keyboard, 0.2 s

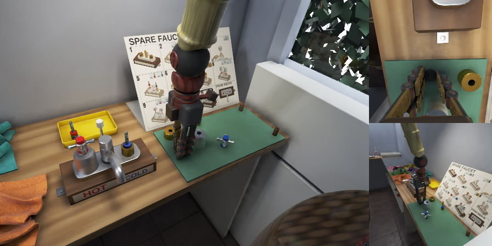R 28 461 459, 0 100 1, -53 -1 85, 25. Camera 1350, 5 62 78, 100 -9 0

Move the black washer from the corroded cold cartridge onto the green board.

> z12
